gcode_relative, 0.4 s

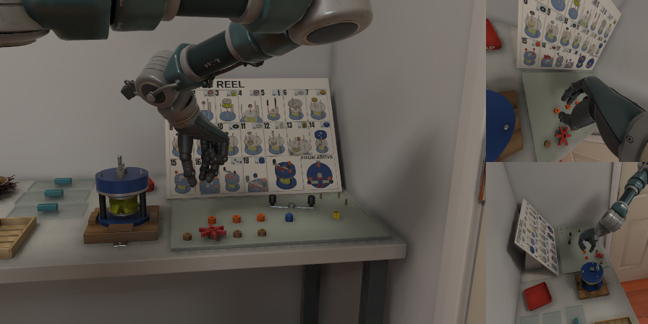R 490 -360 103, 0 0 -100, 73 -69 0, 22, tips 15 28 124, 24 66 125, 6 66 125, -10 41 66, -21 39 59. Base. Camera -369 -321 361, 96 -14 -26, -14 -99 1

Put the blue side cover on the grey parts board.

G91 G1 X4.1 Y52.0 Z65.9 A-0.1 B-0.3 C-5.8 S22.2
